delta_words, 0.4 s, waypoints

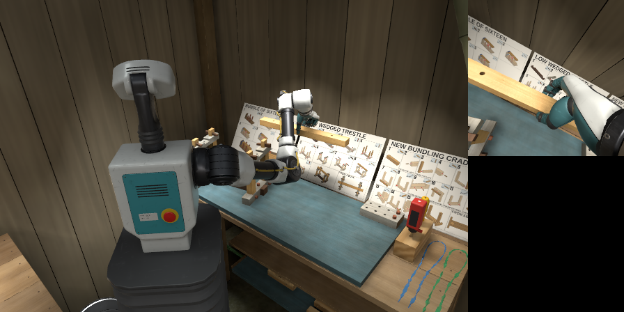R 262 643 1431, -19 97 17, 66 0 75, 34, tips 15 22 124, 24 71 125, 6 71 125, -10 43 56, -22 42 51. Base. Camera 960, -3 47 88, 100 7 0

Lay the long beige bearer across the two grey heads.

R left 144 up 22 away 66 ccw 4 close 15t504537486i498480494m499481493r500500500l500500500 B500500500
